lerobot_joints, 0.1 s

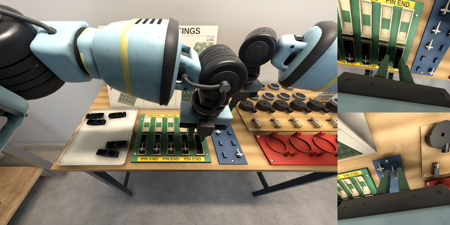R joints 137 42 -94 101 99 -92 58, 534 -208 48, 0 0 -100, 0 -100 0, 18. L joints 142 0 -96 96 -74 83 90, 420 -83 48, 0 0 -100, -7 -100 0, 25. Torso joints 263. Base. Head 0 48. Camera 236 0 356, 67 0 -74, 0 -100 0
{"right_j1.pos": 136.6, "right_j2.pos": 42.4, "right_j3.pos": -93.6, "right_j4.pos": 101.2, "right_j5.pos": 98.5, "right_j6.pos": -92.1, "right_j7.pos": 58.5, "right_grip.pos": 17, "left_j1.pos": 142.5, "left_j2.pos": 0.4, "left_j3.pos": -95.9, "left_j4.pos": 95.5, "left_j5.pos": -74.0, "left_j6.pos": 83.0, "left_j7.pos": 89.5, "left_grip.pos": 22, "t1.pos": 262.6, "forward.pos": 0.0, "left.pos": 0.0, "turn_left.pos": 0.0, "pan.pos": 0.1, "tilt.pos": 47.6}

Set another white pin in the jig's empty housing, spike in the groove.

{"right_j1.pos": 137.1, "right_j2.pos": 41.9, "right_j3.pos": -92.8, "right_j4.pos": 105.6, "right_j5.pos": 99.3, "right_j6.pos": -92.4, "right_j7.pos": 63.4, "right_grip.pos": 15, "left_j1.pos": 141.6, "left_j2.pos": 7.7, "left_j3.pos": -95.2, "left_j4.pos": 99.5, "left_j5.pos": -75.2, "left_j6.pos": 84.7, "left_j7.pos": 75.1, "left_grip.pos": 22, "t1.pos": 262.4, "forward.pos": -0.1, "left.pos": 0.0, "turn_left.pos": 0.0, "pan.pos": 0.0, "tilt.pos": 47.6}
